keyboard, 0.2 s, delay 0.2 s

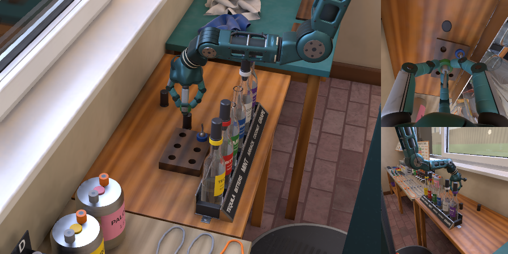R 14 1037 1466, -1 100 0, 84 1 -54, 25, tips 0 -20 151, 20 11 151, -17 10 151. Base. Camera 1174, 2 60 80, 100 -3 0

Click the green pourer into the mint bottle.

> d21 r35 s19 q3 x15
